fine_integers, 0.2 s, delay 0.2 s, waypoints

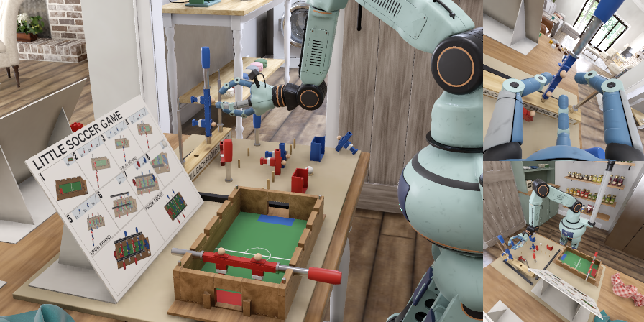R 594 -261 180, 98 -4 -17, -4 -100 0, 42, tips 0 -29 147, 25 14 146, -25 14 146. Base. Camera 125 1243 661, 25 -89 -39, -96 -26 -2
59376,-26083,17960,23852,-538,20041,4174,0,-2862,14688,2505,1422,14629,-2535,1447,14637,0,0,0

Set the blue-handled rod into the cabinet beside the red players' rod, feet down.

60008,-26118,17960,23832,-522,20040,4209,0,-2863,14693,2482,1458,14710,-2481,1450,14631,-4,-49,0
